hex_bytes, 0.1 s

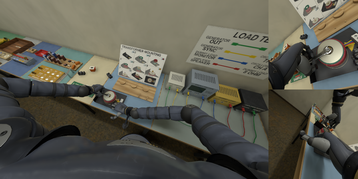R -139 731 249, -28 95 16, -83 -32 45, 32, tips 86 61 87, 21 107 123, 3 109 124, -13 107 121, -29 103 103. L -280 668 382, 0 100 -1, -27 -1 -96, 3, tips 19 -33 107, 20 -57 109, 7 -45 63, -10 -43 56, -22 -42 51. Base. Head 10 57. Camera 731, 0 84 54, 100 0 0

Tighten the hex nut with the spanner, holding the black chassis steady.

800800800800800800B0B8008008008008008008008008008008008008008008008037CD7F68007FC8B0FEA800800800800800800800800800800800800800800800800800800800800
